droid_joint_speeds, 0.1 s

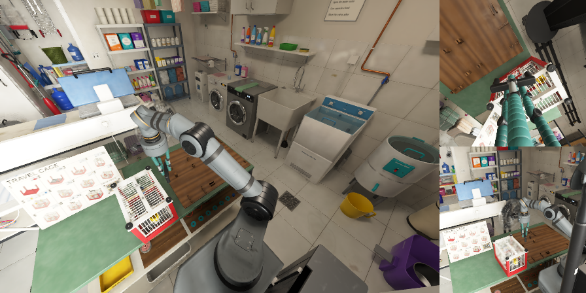R joints 68 -91 46 49 -32 102 71, 549 37 274, 0 0 -100, -98 -18 0, 27. Torso joints 846. Base. Camera 5 116 848, 59 -47 -66, -62 -78 0

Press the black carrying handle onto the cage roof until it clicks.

[-0.70, 0.27, -0.03, -0.11, -0.09, 0.19, -0.27, 1.00, 0.000, 0.000, 0.000, 0.00]
